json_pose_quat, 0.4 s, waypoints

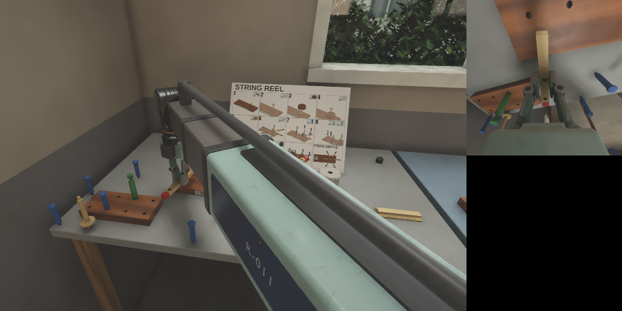R 432 -554 75, 0 0 -100, -96 28 0, 15. Base. Camera 192 23 494, 13 -86 -49, -99 -15 0
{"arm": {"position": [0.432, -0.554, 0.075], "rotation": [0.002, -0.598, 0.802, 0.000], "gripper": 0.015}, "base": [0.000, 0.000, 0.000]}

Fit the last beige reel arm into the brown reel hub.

{"arm": {"position": [0.374, -0.610, 0.075], "rotation": [-0.001, -0.168, 0.986, -0.002], "gripper": 0.008}}
